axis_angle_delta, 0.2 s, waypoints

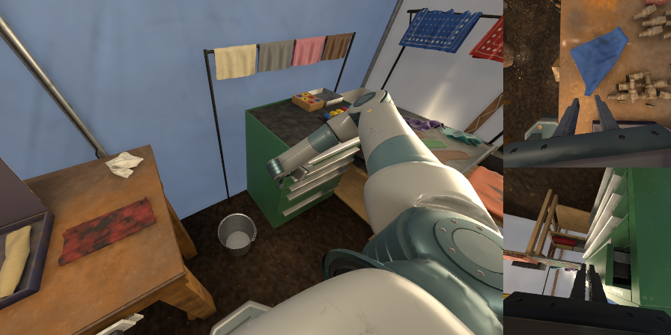R 510 -582 53, 12 -87 -47, 99 13 0, 7. L 480 737 230, 0 14 -99, 98 18 2, 38. Base. Head -30 45. Camera 127 -40 648, 61 -35 -71, -50 -87 0

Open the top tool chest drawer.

right position: -5.8 -0.1 0.1; rotation: -0.40 0.23 0.89 0.5; gripper: 0.0
left position: 0.0 0.0 0.0; rotation: -0.39 -0.29 -0.87 0.7
base: 0.0 -0.1 0.0
head: 0.1 0.0
